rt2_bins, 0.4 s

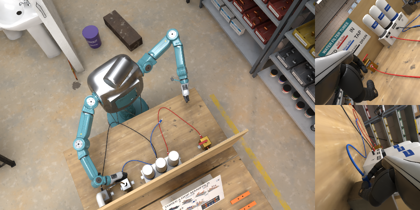R 639 -379 47, 42 21 -88, 7 96 26, 1, tips 20 35 106, 18 57 109, 6 45 62. L 479 339 179, 36 -5 -93, -81 47 -34, 14, tips 18 -27 106, 17 -67 108, 6 -43 74. Base. Camera 960 -244 1897, -32 21 -93, 62 79 -3

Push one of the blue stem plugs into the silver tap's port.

0 130 128 129 128 128 128 248 128 114 136 125 143 137 128 128 128 128 128 128 128 128 128 219 128 128 128 128 128 128 128 128 128 128 128 128
